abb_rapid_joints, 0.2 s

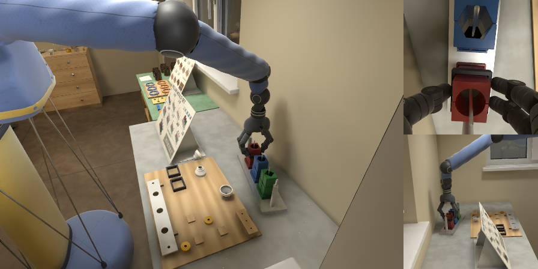R joints 86 26 -118 59 -62 11 -40, 947 -316 847, 0 -1 -100, -97 23 0, 53, tips 0 -39 176, 15 38 178, -15 37 178. Torso joints 851. Base. Camera 462 -1011 1471, 27 79 -54, 94 -34 -4
MoveAbsJ [85.7,26.5,-118.4,59.2,-61.9,11.0,-40.2], vmax, fine, tool0;
g_MoveTo 53.5;
Set_thumb [0.0,-38.5,176.1];
Set_index [15.2,37.5,177.7];
Set_middle [-15.2,37.4,177.7];
Set_torso [851.0];
Set_base [0.0,0.0,0.0];

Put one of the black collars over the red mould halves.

MoveAbsJ [85.5,26.4,-118.4,58.9,-61.7,10.9,-40.3], vmax, fine, tool0;
g_MoveTo 38.5;
Set_thumb [0.0,-34.0,175.2];
Set_index [15.2,33.1,177.0];
Set_middle [-15.2,33.0,177.0];
